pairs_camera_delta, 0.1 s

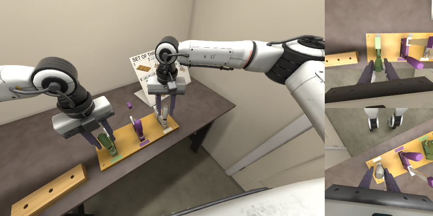R 14 19 500, 0 70 72, -100 -1 1, 39. L -206 119 405, 0 70 72, 76 -46 45, 39. Base. Camera 1337, 0 -70 -72

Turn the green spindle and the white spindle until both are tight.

R: position x=+1 y=+0 z=+0 rotation rx=+0.0 ry=-19.1 rz=-19.7 | L: rotation rx=+0.0 ry=-18.4 rz=-19.0 | base forward=+0 left=+0 turn_left=+0.0
